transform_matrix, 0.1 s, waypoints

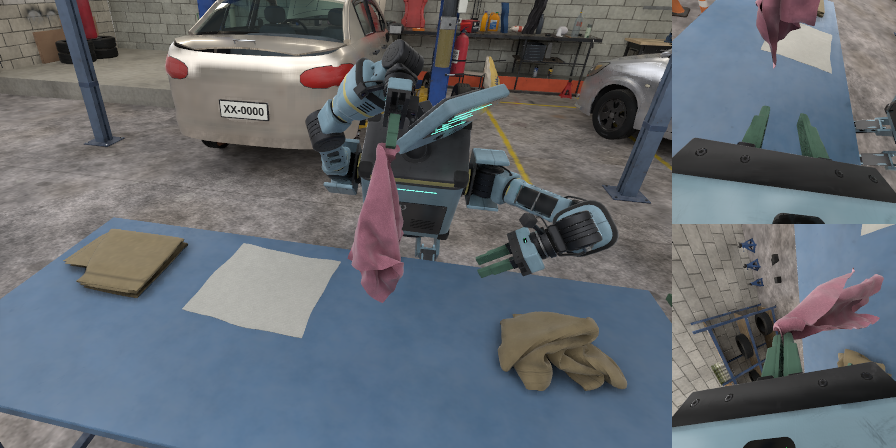R 613 -50 1305, 76 1 -65, -64 -9 -76, 3. L 596 188 1027, 0 -82 -58, -100 -1 1, 39. Base. Camera 1420 2 1588, -84 -17 -51, -21 98 2
right matrix: 0.065 -0.644 0.763 0.613 -0.996 -0.093 0.006 -0.050 0.067 -0.760 -0.647 1.305; gripper: 0.003
left matrix: 0.013 -1.000 0.003 0.596 -0.578 -0.010 -0.816 0.188 0.816 0.008 -0.578 1.027; gripper: 0.039
base: 0.000 0.000 0.000

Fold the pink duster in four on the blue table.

right matrix: 0.070 -0.643 0.763 0.613 -0.995 -0.102 0.005 -0.049 0.075 -0.759 -0.647 1.306; gripper: 0.000
left matrix: 0.013 -1.000 0.003 0.596 -0.578 -0.010 -0.816 0.188 0.816 0.009 -0.578 1.026
base: 0.000 0.001 0.001
